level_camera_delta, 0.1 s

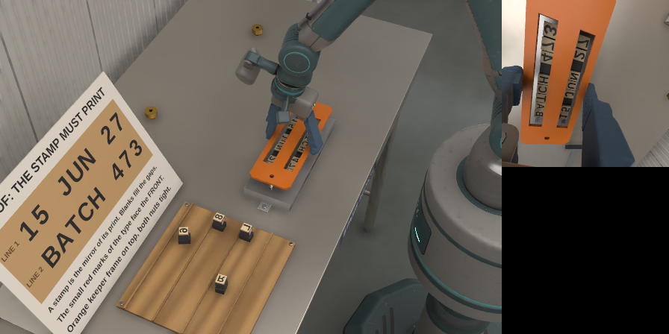R 52 1060 1019, -17 98 8, -89 -19 41, 88. Base. Camera 1129, 0 76 66, 100 0 0

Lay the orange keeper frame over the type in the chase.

R499504499500500500487 B500500500
